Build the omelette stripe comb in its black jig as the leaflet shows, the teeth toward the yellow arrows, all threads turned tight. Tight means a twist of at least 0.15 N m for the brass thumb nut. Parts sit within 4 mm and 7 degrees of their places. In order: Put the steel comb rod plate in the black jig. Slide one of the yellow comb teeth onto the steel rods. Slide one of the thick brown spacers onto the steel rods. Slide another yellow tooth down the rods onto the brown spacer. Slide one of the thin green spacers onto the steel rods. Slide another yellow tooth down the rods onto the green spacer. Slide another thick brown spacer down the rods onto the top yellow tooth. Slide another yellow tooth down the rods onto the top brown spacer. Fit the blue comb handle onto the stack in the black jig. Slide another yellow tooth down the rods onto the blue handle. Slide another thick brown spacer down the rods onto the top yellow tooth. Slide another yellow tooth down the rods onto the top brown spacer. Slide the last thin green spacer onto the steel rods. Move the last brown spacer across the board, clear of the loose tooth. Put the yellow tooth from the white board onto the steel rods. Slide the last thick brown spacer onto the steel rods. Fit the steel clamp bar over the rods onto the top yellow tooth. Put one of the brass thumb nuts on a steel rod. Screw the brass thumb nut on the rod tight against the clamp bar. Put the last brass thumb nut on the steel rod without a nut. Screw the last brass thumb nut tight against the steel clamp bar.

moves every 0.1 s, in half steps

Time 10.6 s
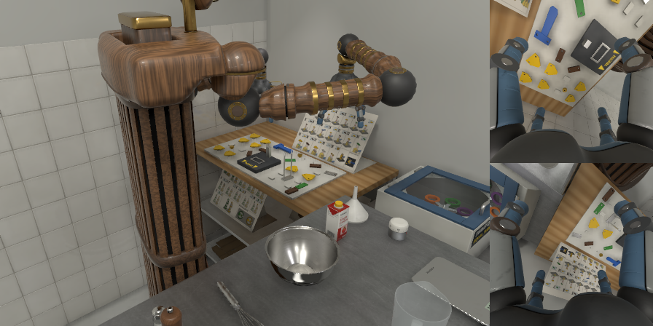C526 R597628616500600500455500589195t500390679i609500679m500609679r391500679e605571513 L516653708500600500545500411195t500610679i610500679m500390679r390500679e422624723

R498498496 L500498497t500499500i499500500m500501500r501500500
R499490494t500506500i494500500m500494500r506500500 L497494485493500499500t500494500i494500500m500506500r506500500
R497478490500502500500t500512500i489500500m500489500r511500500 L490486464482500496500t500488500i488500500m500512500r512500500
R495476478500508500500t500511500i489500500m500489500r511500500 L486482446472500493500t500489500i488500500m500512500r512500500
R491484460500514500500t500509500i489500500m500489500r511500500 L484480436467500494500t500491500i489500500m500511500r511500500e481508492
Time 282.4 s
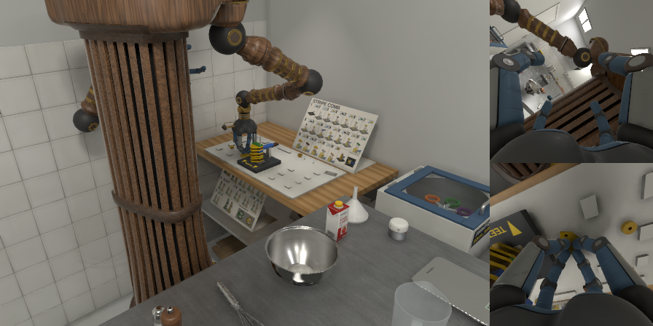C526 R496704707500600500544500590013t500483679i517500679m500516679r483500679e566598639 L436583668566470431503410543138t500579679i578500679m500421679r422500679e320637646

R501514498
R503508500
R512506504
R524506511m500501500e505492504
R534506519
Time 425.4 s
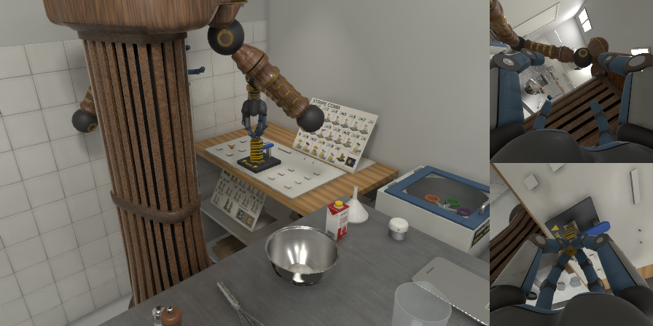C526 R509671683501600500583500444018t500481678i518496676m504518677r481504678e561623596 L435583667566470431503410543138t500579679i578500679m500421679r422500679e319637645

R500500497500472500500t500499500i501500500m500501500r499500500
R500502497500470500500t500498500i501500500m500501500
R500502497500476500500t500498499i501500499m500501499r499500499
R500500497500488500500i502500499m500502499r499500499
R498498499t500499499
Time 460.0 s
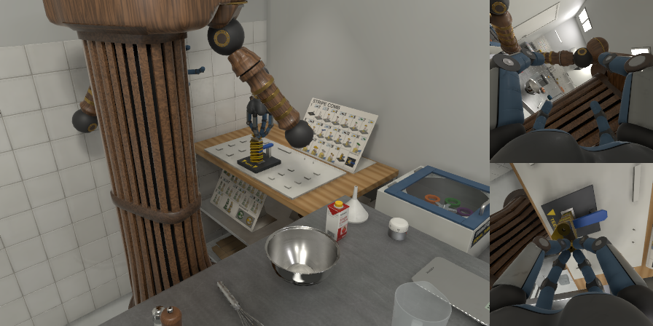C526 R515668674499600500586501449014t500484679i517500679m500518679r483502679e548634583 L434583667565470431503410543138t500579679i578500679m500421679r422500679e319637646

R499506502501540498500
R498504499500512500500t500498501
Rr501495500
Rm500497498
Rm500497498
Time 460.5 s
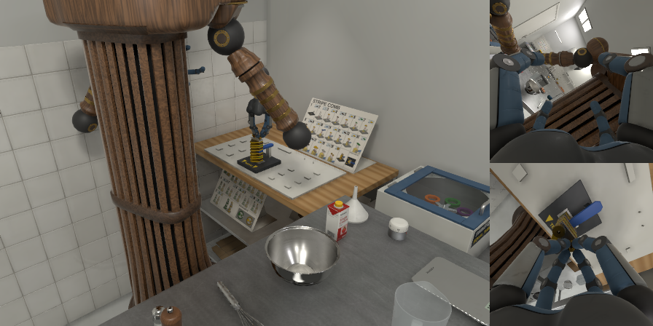C526 R515668674499600500575501434014t500484679i517498678m500517679r483501679e547635583 L435583667566470431503410543138t500579679i578500679m500421679r422500679e319637646

R497502500t500496500i500500499m500499498r499495499e506494502
R497492500t500496501e519484508
R497484500500488500500t500498501i498501500m500499500r501496500e537472511
R501486498501446498500t500502500i500501501r501502500e561450513
R500494497500408500500t500503499i500501501m500500501r501504500e579432513
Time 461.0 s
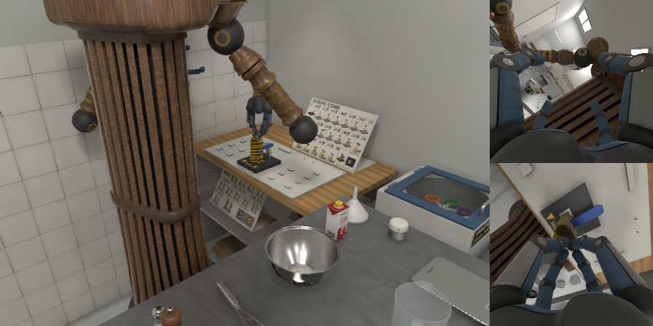C526 R515666675500600500586500449015t500481680i516499678m500516678r483496679e556628585 L434583668566469431503410543138t500579679i578500679m500421679r422500679e319637645

R501498496500394500500r500504500
R501498496502392501500
R500498497500392503500e566420519
R498498499499392502500
R498498499500392500500
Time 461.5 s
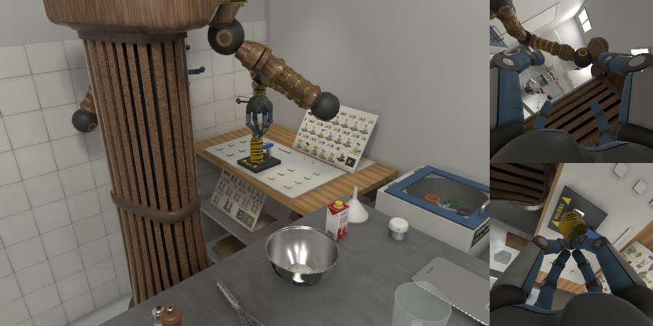C526 R515665675501600500588500548013t500483679i516499679m500516678r483500679e575607591 L435583667566470431503410543138t500579679i578500679m500421679r422500679e319637645

R498498499502392501500e549420526
R500498497500392503500
R500498497499394502500
R500498497499396502500
R498498499500396500500e526428531
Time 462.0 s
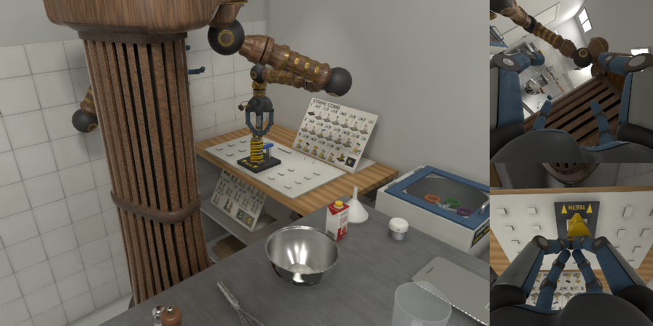C526 R515665675500600500504500600013t500483679i516499679m500516678r483500679e585586599 L435583667566470431503410543138t500579679i578500679m500421679r422500679e319637645

R498498499502398501500
R498498499499398502500e520428533
R500498497500398500500
R501498498500398500500
R498498499500398500500e507432536
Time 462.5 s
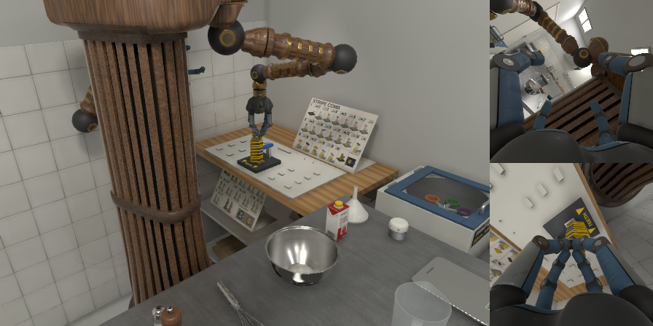C526 R515665675500600500418500558013t500483679i516499679m500516678r483500679e590567609 L435583667566469431503410543138t500579679i578500679m500421679r422500679e319637645

R498500499500398500500
R498498499500398500500
R500498497499398502500
R500498497499396502500e496438535
R498498499502396501500 Le503504502
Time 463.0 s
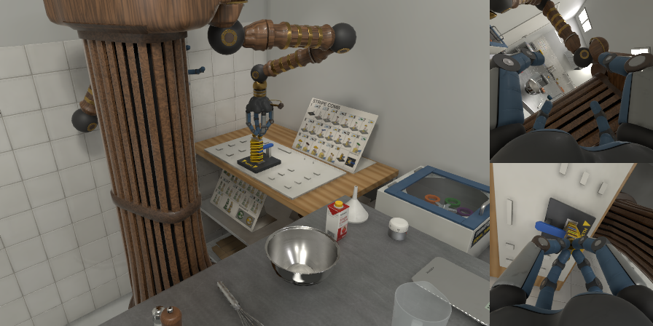C526 R515665675500600500407500463013t500483679i516499679m500516678r483500679e590549619 L435583667566469431503410543138t500579679i578500679m500421679r422500679e318636645

R498498499502398501500
R500498497500398500500e485444539
R500498497500398500500 Le502502504
R498498499500398500500
R498502499500418500500
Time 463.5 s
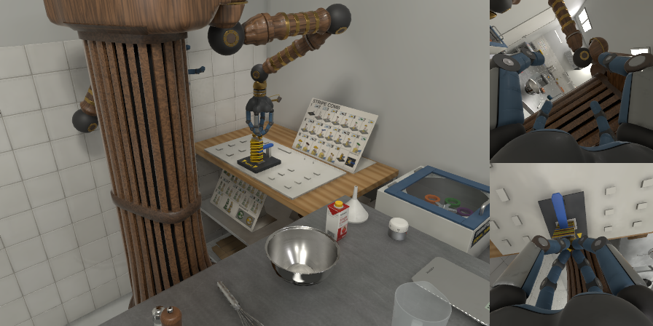C526 R515665675500600500480500402013t500483679i516499679m500516678r483500679e586534630 L435583667565469431503410543138t500579679i578500679m500421679r422500679e319637645

R498518496500460500500
R500520497500510500500
R501510498502560501500e513538477
R500510500502594501500i501501501m500501501
R498510499500606500500i502502501
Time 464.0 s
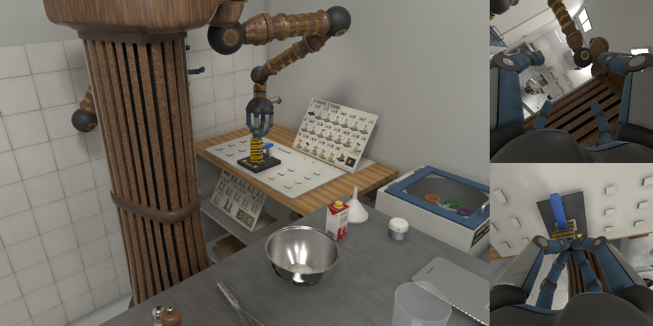C526 R515667675500600500460500409013t500483679i515498678m500516678r483500679e587539627 L434583667566470431503410543138t500579679i578500679m500421679r422500679e318636645

R498508499500606500500
R498508499502606501500i503504502
R498508499502606501500t500501500m499502502e509568456
R498508499500606500500
R498508499500606500500i503505502m499503502
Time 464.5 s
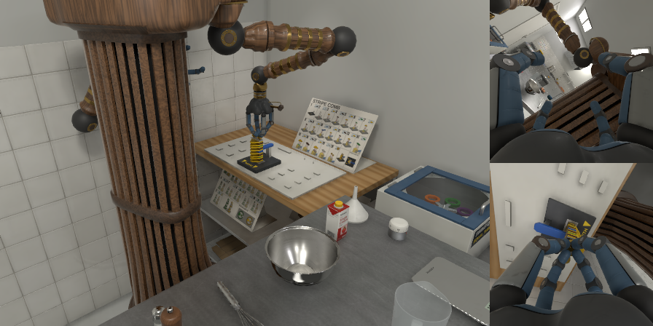C526 R515667675499600500401499484012t500483679i515498678m500515678r483500679e590556616 L435583667566470431503410543138t500579679i578500679m500421679r422500679e319637645

R498508499501606498500
R498508499501604498500i503505502m500504502
R500508500500604500500i503503502e490572464
R498508499500606500500m499505503e488568467
R498508499498606499500i501500501m499506504
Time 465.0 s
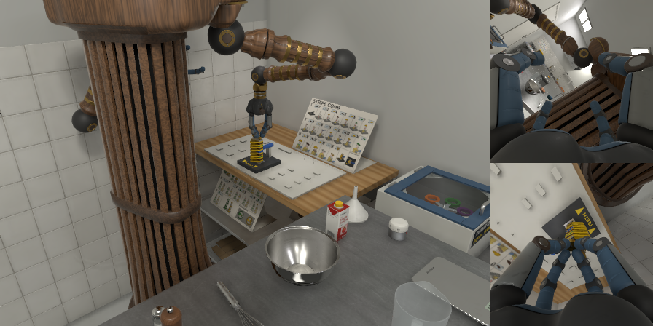C526 R515668675499600500426499567011t500483679i518503680m501514678r483500679e589574605 L435583667566470431503410543138t500579679i578500679m500421679r422500679e319637645

R498508499498606499500i500499500
R498508499500608500500i499498500m499507504
R500508497500610500500i498497499m499508504
R500508497498610499500e465580467
R498508499498610499500i498499499m500509504e458580472
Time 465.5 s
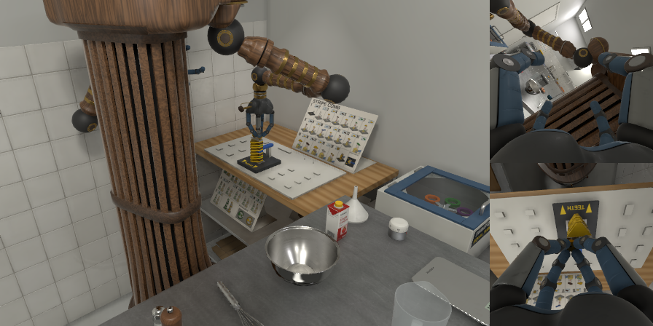C526 R515668675499600500527500596011t500483679i518501680m500514678r483500679e582596594 L435583667566470431503410543138t500579679i578500679m500421679r422500679e319637645

R498508499498610499500t500501500e452582470
R498508499498612499500i499500499m500509504r501499501e447584471
R498508499498612499500m500509504e440584473
R498508499500610500500r502498500e434582474
R498508499500610500500m499509504e427582476
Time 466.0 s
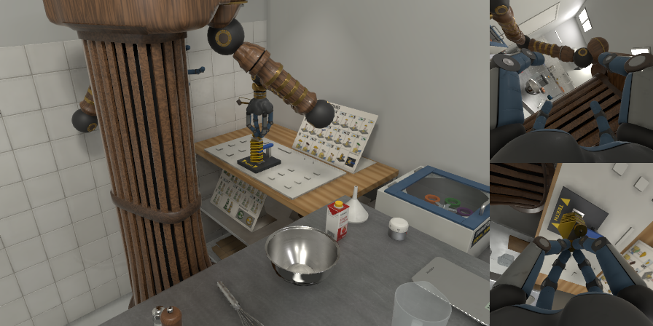C526 R515668675499600500597501525016t500484679i516500679m500520681r483502679e567617587 L435583667566470431503410543138t500579679i578500679m500421679r422500679e319637645

R498506499500612500500m500502501e419580480
R498506499498608499500m500495498r501496500
R498506499500600497500t500499500m500493497e421562491
R497506500500578497500e451536494
R498506499500540497500r500495500
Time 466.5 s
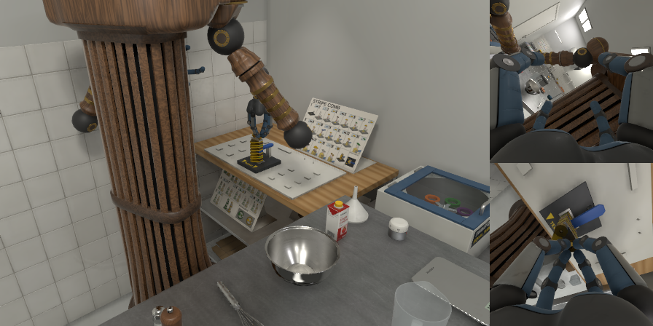C526 R515668675499600500582501442015t500485679i517500679m500520680r484502679e547634583 L434583667565470431503410543138t500579679i578500679m500421679r422500679e319637646

R500506500500512500500i499499500m500496498
Rt500499500r500494500
Rm501496498
R497500500501502498500t500496501i501500500m501498498r498494500e510494503
R497488500i502500500r497494500e524484509
